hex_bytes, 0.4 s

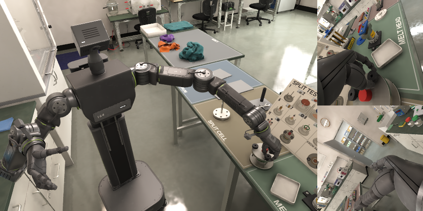R -312 443 347, 98 -5 -18, -16 27 -95, 81, tips 13 -10 103, 18 89 104, 3 90 105, -11 90 102, -24 88 86. L 418 759 584, 0 100 0, -79 0 62, 7, tips 2 -26 105, 22 -51 106, 6 -38 62, -8 -35 55, -18 -33 50. Base. Camera 852, -5 60 80, 100 8 0

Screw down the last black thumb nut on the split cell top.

800800800800800800000800800800800800800800800800800800800800800800800800800800800800E8876A8D582087A742837800800800800800800800800800800800800
